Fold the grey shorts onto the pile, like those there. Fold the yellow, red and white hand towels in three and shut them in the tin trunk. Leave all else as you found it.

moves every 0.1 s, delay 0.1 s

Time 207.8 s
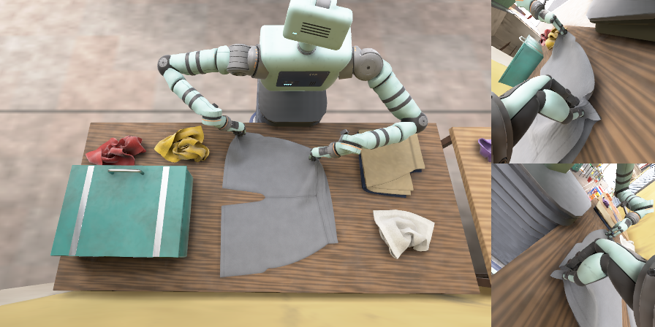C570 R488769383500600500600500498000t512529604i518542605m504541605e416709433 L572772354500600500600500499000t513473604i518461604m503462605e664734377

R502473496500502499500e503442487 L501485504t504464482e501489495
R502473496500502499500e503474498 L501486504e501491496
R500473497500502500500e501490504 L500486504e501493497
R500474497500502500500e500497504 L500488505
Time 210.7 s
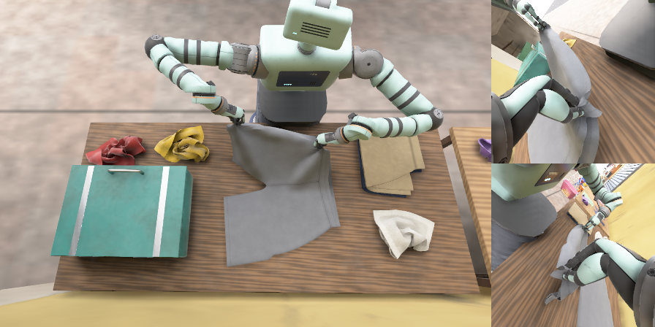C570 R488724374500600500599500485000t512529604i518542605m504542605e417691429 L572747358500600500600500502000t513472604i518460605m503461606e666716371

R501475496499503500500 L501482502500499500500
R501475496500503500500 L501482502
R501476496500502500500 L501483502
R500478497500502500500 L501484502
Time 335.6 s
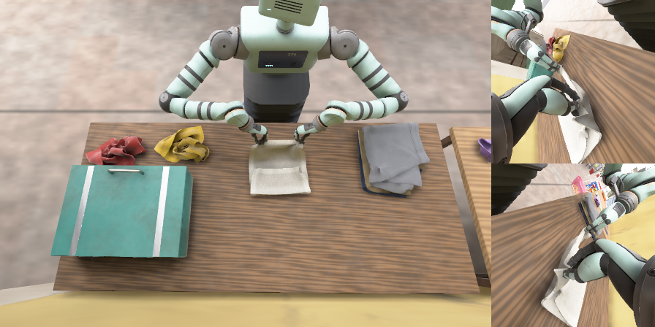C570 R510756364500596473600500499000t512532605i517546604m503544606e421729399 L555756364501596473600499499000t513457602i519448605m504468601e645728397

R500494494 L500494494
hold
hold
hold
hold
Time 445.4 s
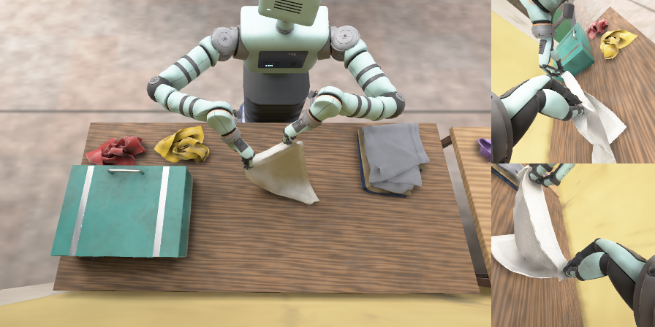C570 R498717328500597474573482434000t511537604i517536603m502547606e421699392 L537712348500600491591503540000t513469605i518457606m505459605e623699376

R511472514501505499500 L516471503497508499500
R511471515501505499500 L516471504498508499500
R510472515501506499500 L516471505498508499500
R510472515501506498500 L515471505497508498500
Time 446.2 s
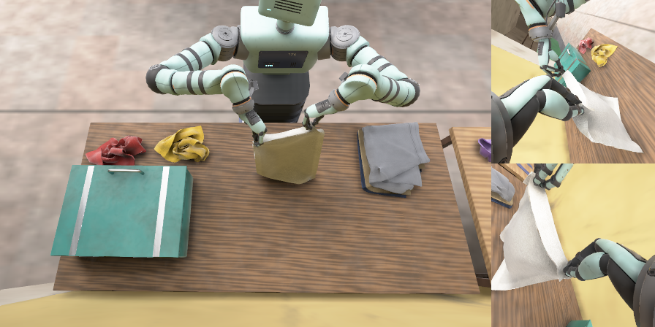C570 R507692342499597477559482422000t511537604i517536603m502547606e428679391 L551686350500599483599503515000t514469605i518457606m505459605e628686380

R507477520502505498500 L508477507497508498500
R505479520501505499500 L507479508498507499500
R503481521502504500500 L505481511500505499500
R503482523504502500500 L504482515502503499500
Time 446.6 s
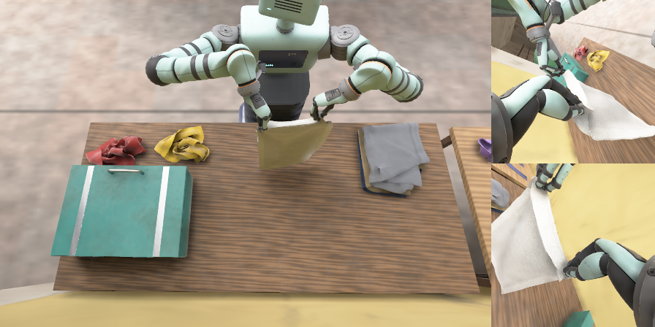C570 R510683350500598479552483417000t511537604i517536603m502547606e430670393 L554677353500598480600501503000t514469605i518457606m505459605e628680382

R503483525504501500500 L504483520503502500500
R502484527504501500500 L503485524503501500500
R502486528504501499500 L502487526503501500500
R501489526504501499500 L502488525502501500500
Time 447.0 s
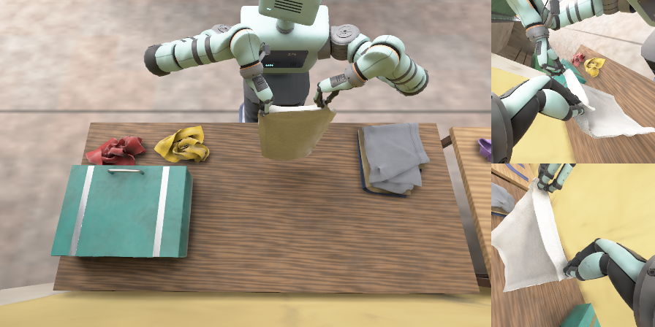C570 R511677361500599485550487415000t511537604i517536603m502547606e431663397 L556671362500599484600500501000t514469605i518457606m505459605e630675385

R501491521503501500500 L501491521502501499500
R500493515502501500500 L500494516
R500496508502500500500 L500497509
L500498503
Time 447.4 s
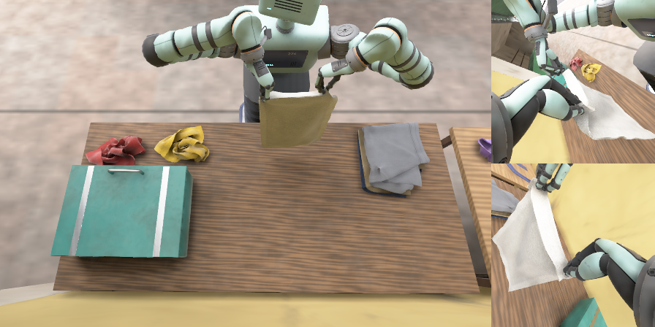C570 R511674369500599489549490413000t511537604i517536603m502547606e431659400 L556668370500599486600500500000t514469605i518457606m505459605e631672387

hold
hold
hold
hold
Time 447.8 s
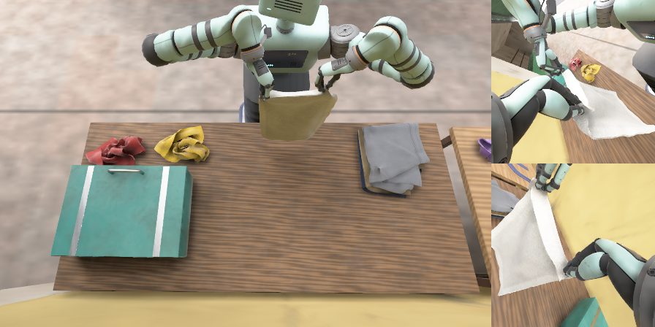C570 R511674369500599490549491413000t511537604i517536603m502547606e431659400 L556668370500599486600500500000t514469605i518457606m505459605e631672387

R499499502 L499498502
R499499502
L499499502
hold
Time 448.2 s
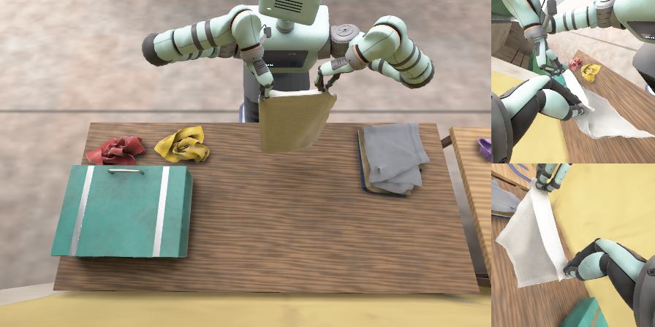C570 R511674369500599490549491414000t511537604i517536603m502547606e430660400 L556668370500599486600500500000t514469605i518457606m505459605e631672387

hold
hold
hold
hold
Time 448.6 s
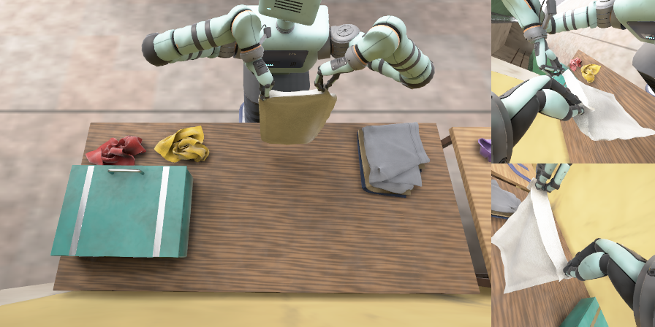C570 R511674369500599490549491414000t511537604i517536603m502547606e430660400 L556668370500599486600500500000t514469605i518457606m505459605e631672387

hold
hold
hold
hold
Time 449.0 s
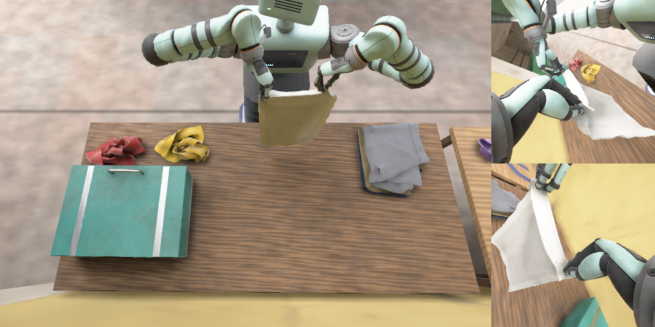C570 R511674369500599490549491414000t511537604i517536603m502547606e430660400 L556668370500599486600500500000t514469605i518457606m505459605e631672387

hold
hold
hold
hold
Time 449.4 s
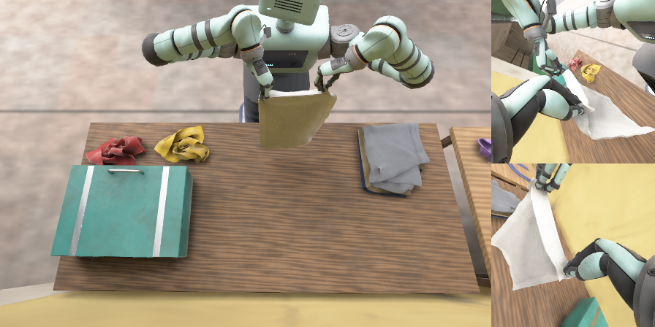C570 R511674369500599490549491414000t511537604i517536603m502547606e430660400 L556668370500599486600500500000t514469605i518457606m505459605e631672387

hold
hold
hold
hold
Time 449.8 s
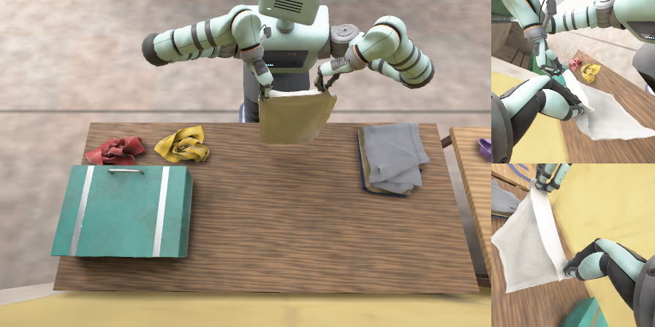C570 R511674369500599490549491414000t511537604i517536603m502547606e430660400 L556668370500599486600500500000t514469605i518457606m505459605e631672387

hold
hold
hold
hold
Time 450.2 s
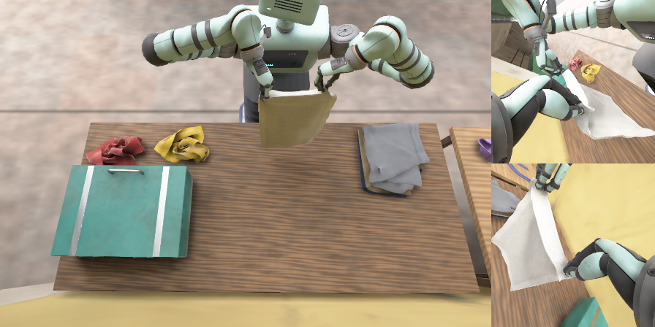C570 R511674369500599490549491414000t511537604i517536603m502547606e430660400 L556668370500599486600500500000t514469605i518457606m505459605e631672387

hold
hold
hold
hold
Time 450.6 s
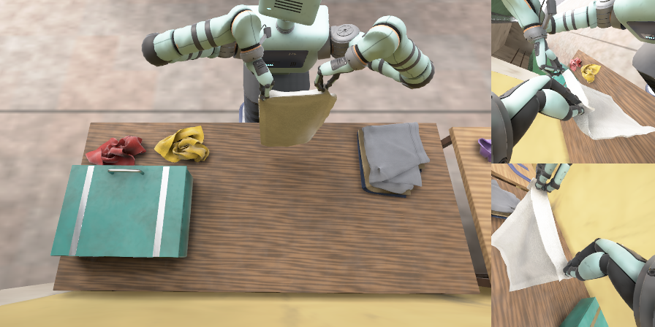C570 R511674369500599490549491414000t511537604i517536603m502547606e430660400 L556668370500599486600500500000t514469605i518457606m505459605e631672387

hold
hold
hold
hold
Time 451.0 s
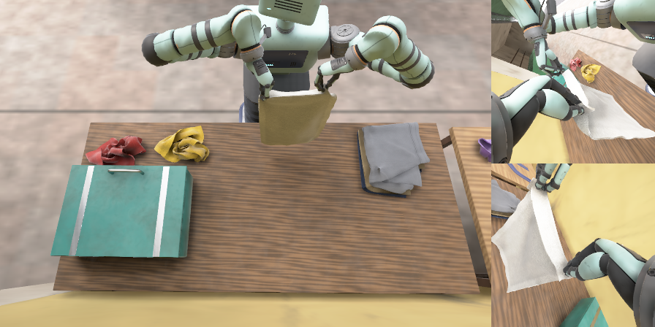C570 R511674369500599490549491414000t511537604i517536603m502547606e430660400 L556668370500599486600500500000t514469605i518457606m505459605e631672387

hold
hold
hold
hold
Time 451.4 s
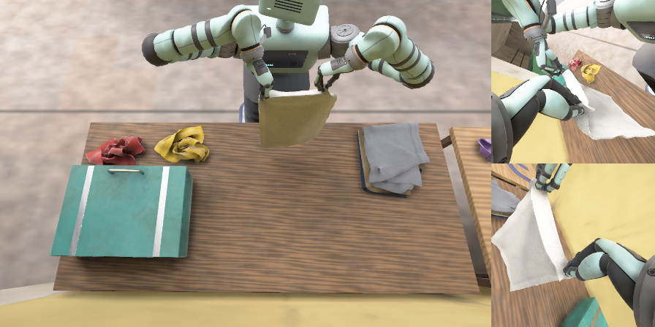C570 R511674369500599490549491414000t511537604i517536603m502547606e430660400 L556668370500599486600500500000t514469605i518457606m505459605e631672387

hold
hold
hold
hold
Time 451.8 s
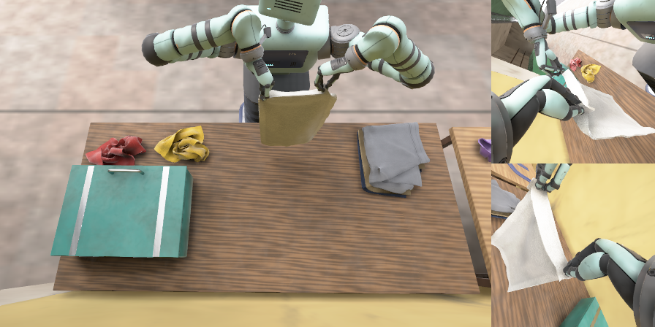C570 R511674369500599490549491414000t511537604i517536603m502547606e430660400 L556668370500599486600500500000t514469605i518457606m505459605e631672387

hold
hold
hold
R499501511 L500501510501500501500
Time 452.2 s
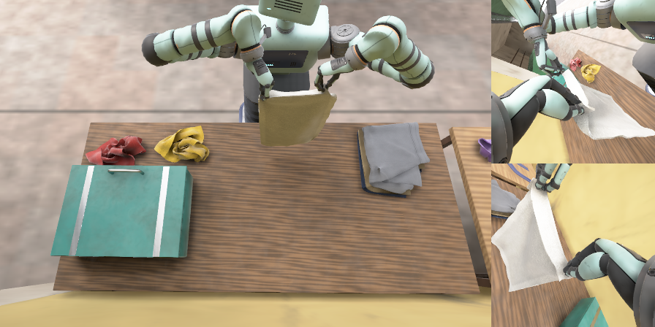C570 R511674369500599490549491414000t511537604i517536603m502547606e430660400 L556668370500599486600500500000t514469605i518457606m505459605e631672387

R499505520501500500500 L500504518503500501500
R500509526503500500500 L501508524503501500500
R500512527504500500500 L501512525504501500500
R499515521504500500500 L500516519505500500500
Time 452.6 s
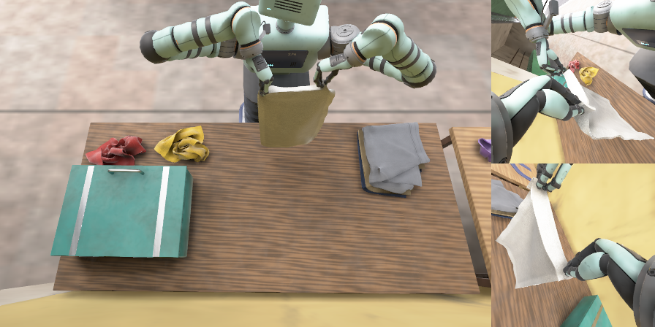C570 R511677378500600492549493413000t511537604i517536603m502547606e428658403 L556671378500599489600500499000t514469605i518457606m505459605e635674389

R499518514503500500500 L500518512504500500500
R500521506503500500500 L500521505503500500500
R500523501e499506497 L500523501e504520496
R500523497e497513492 L500523497e503520495
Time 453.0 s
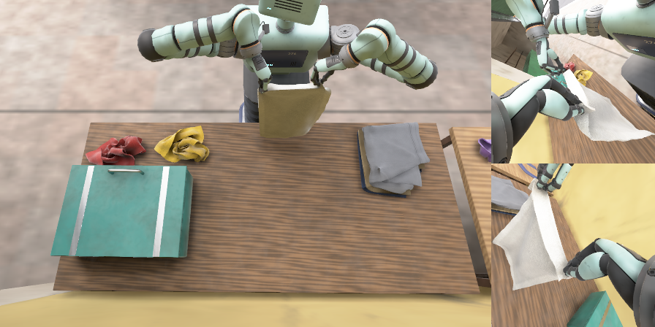C570 R511686383500600496549497413000t511537604i517536603m502547606e426661403 L556680382500600495600500499000t514469605i518457606m505459605e638680389

R500522495 L500522495
R500519490 L500519490
R500515484499500500500 L499515484499500500500
R500513479 L499513479498500500500
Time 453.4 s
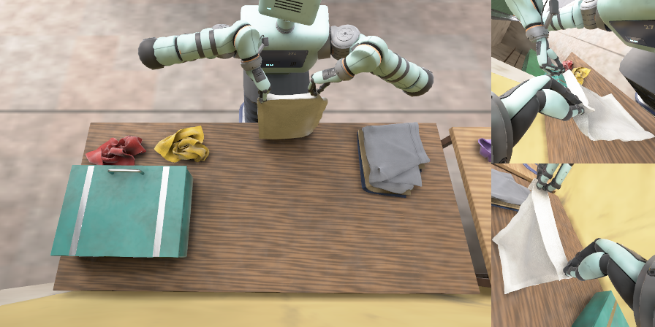C570 R511696378500600496549497413000t511537604i517536603m502547606e426667399 L556690378499600495600500499000t514469605i518457606m505459605e638687387

R499512475499500500500 L500512476
R499512474 L500512474499500500500
R500512474499500500500 L500512473498500500500
R500512475 L500512475
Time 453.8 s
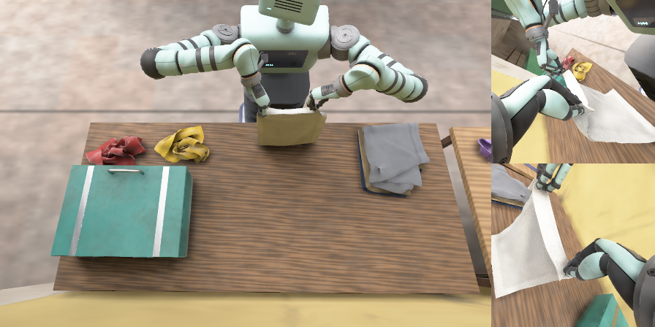C570 R511702367500600496549496413000t511537604i517536603m502547606e426673395 L556696367499600493600501499000t514469605i518457606m505459605e637693384

R500513477498500500500 L500513478498500500500
R500515479 L500515480
R500517481 L500517481
R500518482 L500518482499500500500
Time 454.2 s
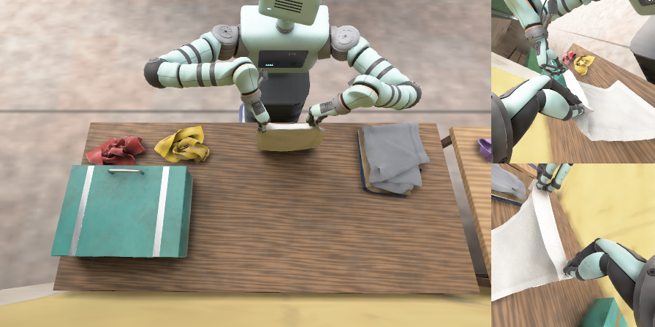C570 R511709356500600494549495413000t511537604i517536603m502547606e426680391 L556703356499600491600501499000t514469605i518457606m505459605e634699382

R500518482 L500518483
R500518483499500500500 L500518483498500500500
R500519483 L500519483e492520495
R500519483499500500500 L500519483
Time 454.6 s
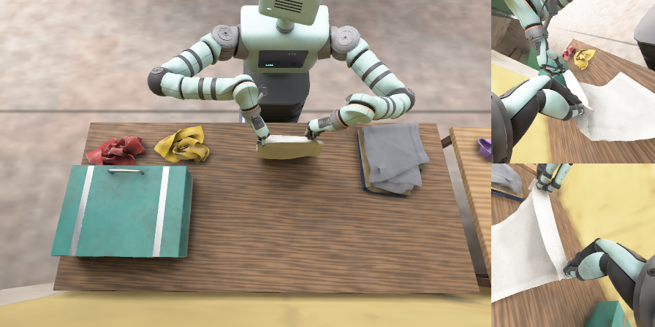C570 R510718348500600494549495413000t511537604i517536603m502547606e427687388 L555712348499600490600501499000t514469605i518457606m505459605e632706381

R500519482 L499518482499500500500
R500517482499500500500 L500517482498500500500
R500516482 L500516482
R500514480 L500515481
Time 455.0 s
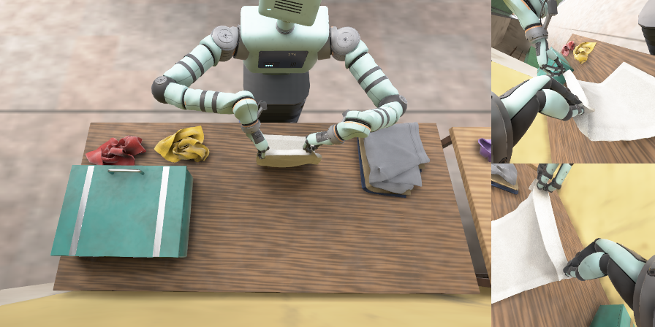C570 R510727339500600493549494413000t510537604i517536603m502547606e429694386 L555721339499599489600501499000t514469605i518457606m505459605e629712380

R500513479499500500500 L500513479
R499512478 L500512478498500500500
R500510477 L500510477
R500510476498501500500 L500509476
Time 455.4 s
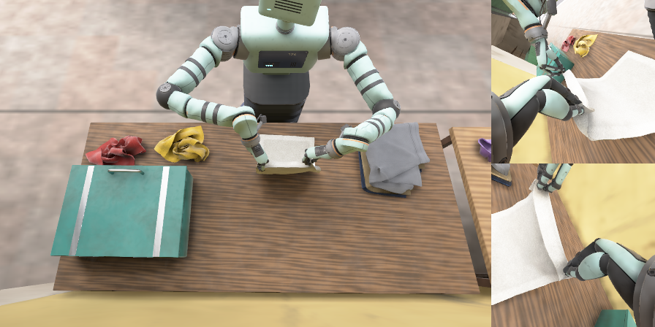C570 R510732331500600493550494413000t510537604i517536603m502547606e431698384 L555727331499599488600501499000t514469605i518457606m505459605e626715378

R500510476 L500510476
R500511477499500500500 L500511477
R500512479 L500512479498500500500
R500513480 L500513480
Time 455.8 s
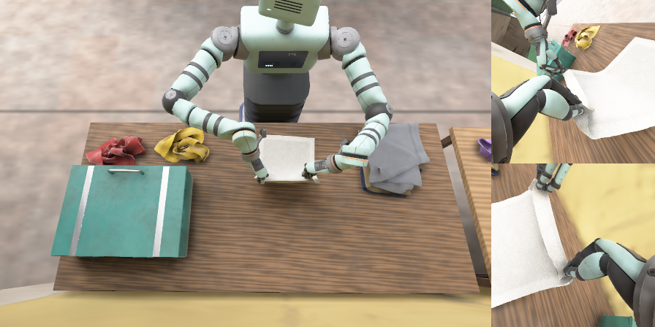C570 R510739318499600492549493413000t510537604i517536603m502547606e436704381 L555733318499599488600501499000t514469605i518457606m505459605e617717375

R500514481 L500514481
R500516481 L500516481
R500517482 L500517482
R500517483 L500517484
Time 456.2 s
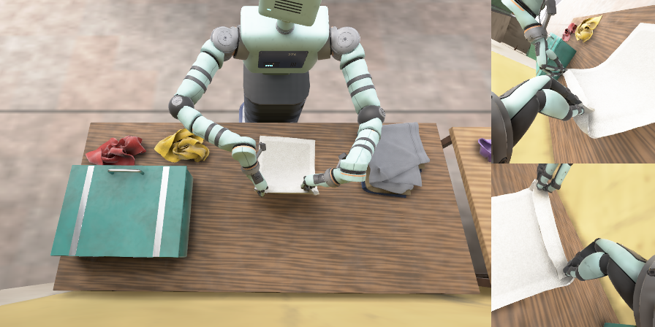C570 R510746309499600492549493413000t510537604i517536603m502547606e441709378 L555740309499599487600501498000t514469605i518457606m505459605e610718373

R500516486 L499516486
R500513490 L500513490
R500509493 L500508493
R500504497 L500503497
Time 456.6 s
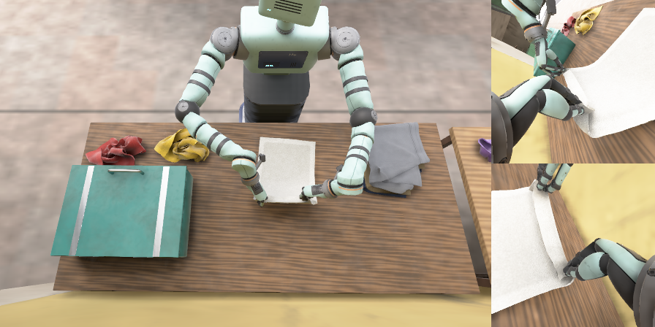C570 R510753303500600492549493413000t510537604i517536603m502547606e444713377 L555748303499599487600501498000t514469605i518457606m505459605e604718372

hold
hold
hold
R500498501
hold
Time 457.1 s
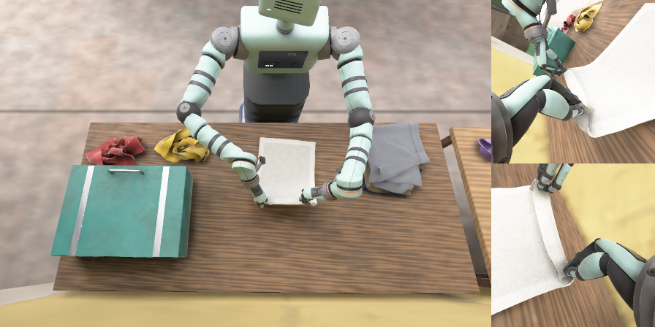C570 R510754302499600492549493413000t510537604i517536603m502547606e445713377 L555748302499599486600501499000t514469605i518457606m505459605e604718372

hold
hold
R500501504 L501502506
R500504508500501500500 L501506509499500499500
R501507511 L502508512498501499500
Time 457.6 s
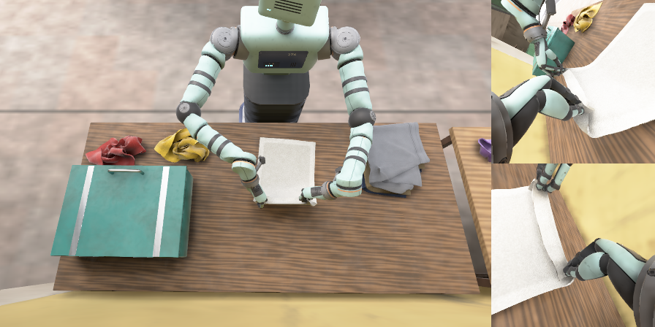C570 R510755303500600492549493413000t510537604i517536603m502547606e444714377 L555750303500599486600500499000t514469605i518457606m505459605e606720373

R501508512501502499500 L503510515498501500500
R501509513 L503511516499501500500
R501509514501501500500 L503511515499502500500
R501509514501501500500 L502511515499502500500
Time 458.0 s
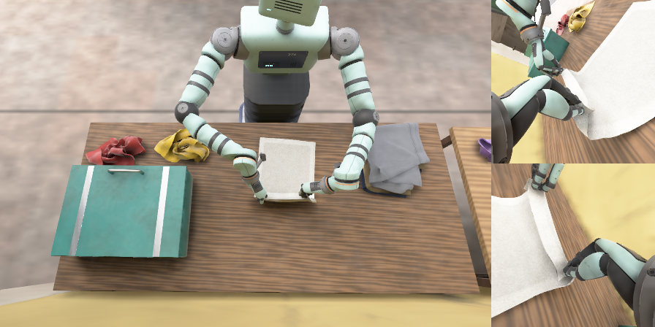C570 R511760309500600493547493412000t510537604i517536603m502548606e441716379 L556755309500599483600499497000t514469605i518457606m505459605e612727376

R501509515501502500500 L502510516
R502509516 L502510516500501500500
R502509516501501500500 L502510516
R502509515501501500500 L503510516500501500500
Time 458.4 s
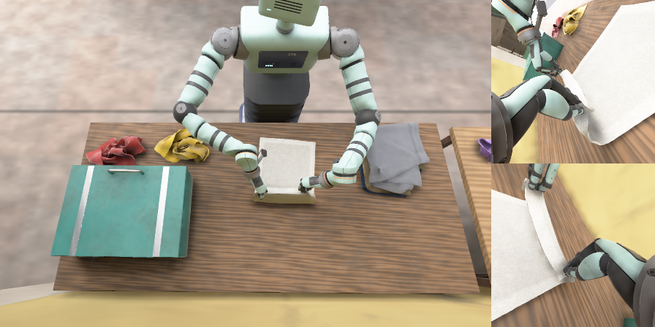C570 R511765315500600494545494411000t510537604i517536603m502548606e439719381 L557760316500598482600499495000t514469605i518457606m505459605e618732380

R502508515501501500500 L503510516501502499500
R502508514501501500500 L502510515
R502508514501501500500 L502510515501502500500
R502508513501501500500 L503510516
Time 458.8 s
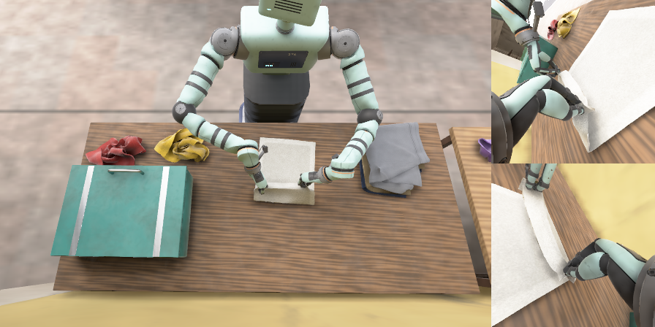C570 R512769321500600495543495410000t510537604i517536603m502548606e438722382 L558766322500599483600498493000t514469605i518457606m505459605e622736384

R502507512501502500500 L503510515501501500500
R503507512501502500500 L502510515502501500500
R502508512502501500500 L502510515502502500500
R502507512502501500500 L502511515
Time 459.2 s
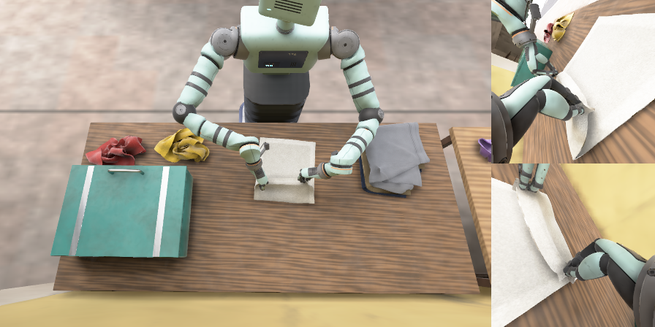C570 R513773326500600497541497409000t510537604i517536603m502548606e438724383 L559771329500599485600499491000t514469605i518457606m505459605e625740387

R502507512502502500500 L502511515502501500500
R502507512 L502510514503501500500
R502506511501501500500 L502508512503501500500
R501504509501501500500 L501507510
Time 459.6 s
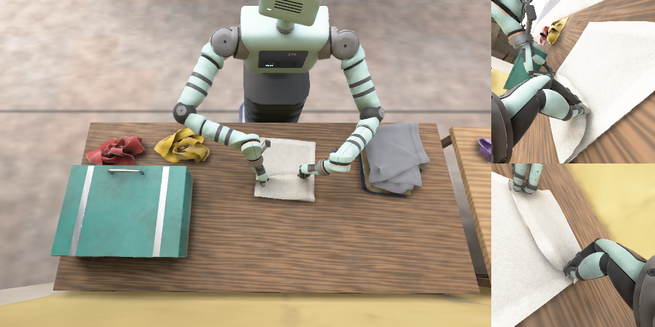C570 R514776331500600499539499408000t510537604i517536603m502548607e437726384 L560776334500599488599499489000t514469605i518457606m505459605e627743391

R501503507 L500505507501500500500
L500502504
R500500502 L500499502501500500500
hold
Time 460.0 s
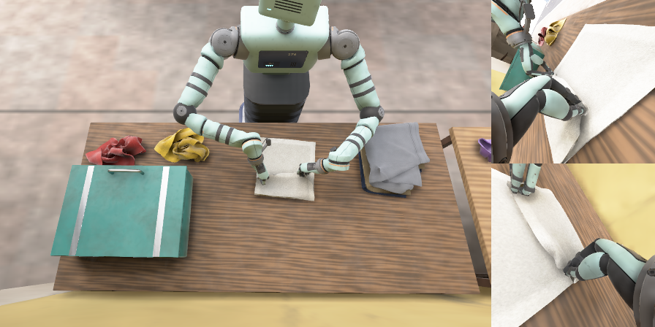C570 R515777332500600499539499408000t510537604i517536603m502548607e437727384 L560777336500599490599499489000t514469605i518457606m505459605e628744392

hold
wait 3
L500499500
hold
hold
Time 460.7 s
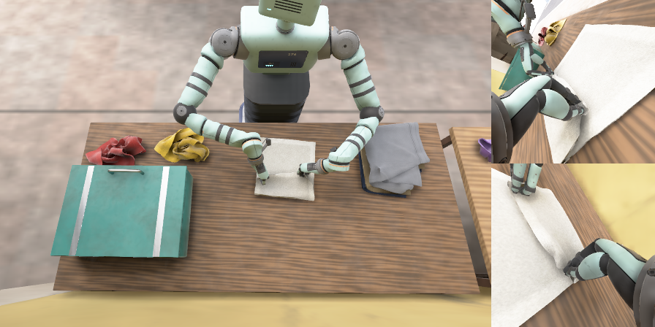C570 R515777332500600499539499408000t510537604i517536603m502548607e437727384 L560778336500600490599499489000t514469605i518457606m505459605e628744392

R500500502t507532481i498486491 L501499501t503466481i497523487
R499500503t505519490i499496497m501492495 L502499501t502477489i498513493m499502497
R499499504t503495499i501518504m501508499 L503498501t499501499i500492500m499488501
R499499504t503478501i501528503m501517499 L503498501t498519500i499480500m499478501
R499499503t504472501i501531502 L503499501t497523500i497477500m500474501
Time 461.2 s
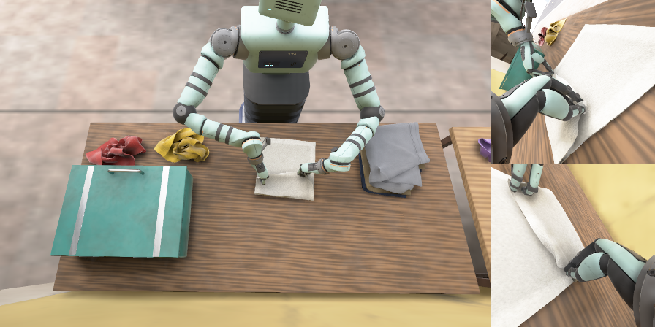C570 R514778333500600500539499408005t511533603i517546605m503556606e437727385 L561777336500599490599499489009t514471604i520450606m503449605e628744392

R498499503t502475501i501527500m501516499 L502499500i498479499m500482500
R498499503t500488500i501520498m501510498 L502498500t500509499i499490499m500492499
R499499503t500496500i501515498m502505498 L502498501t500502500m500498500
R499499503i500511498 L502499501
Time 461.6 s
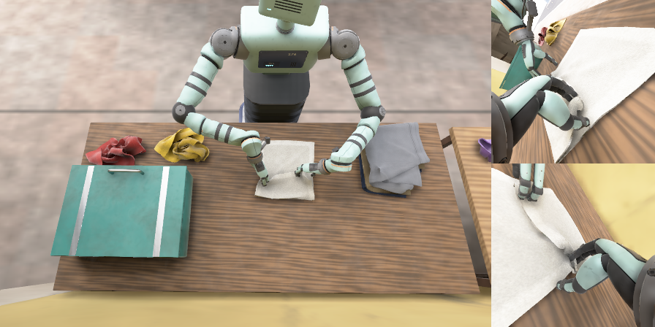C570 R514778334500600499539499408050t513510605i518571604m503575604e436727385 L562777336500600490599499489045t513490604i518432605m503432605e629743392

R499499503t500501500m501497500 L502499501i500501500
R499498503i499504500m501495500 L503498501
R499498503i499502501m501493501 L503498501
R500499503i499500502m500492501 L502499500
